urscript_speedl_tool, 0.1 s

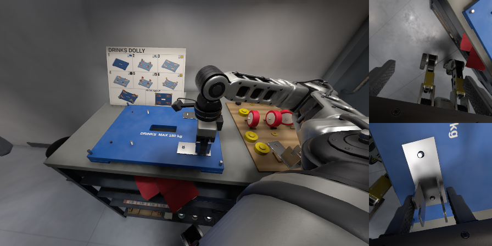R 60 325 261, 0 100 0, 10 0 99, 52. L -327 149 80, 0 100 0, 83 0 56, 110. Base. Head -34 42. Camera 1257, 0 67 74, 100 0 0

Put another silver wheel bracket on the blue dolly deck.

speedl(in_tool([-0.032, -0.002, -0.136, 0.05, -0.02, 0.18]), a=5) # right
rq_move(135) # right
speedl(in_tool([0.000, 0.000, 0.000, 0.00, 0.00, 0.00]), a=5) # left
rq_move(0) # left
set_base([0.000, 0.000, 0.00])
set_head([0.00, 0.00])
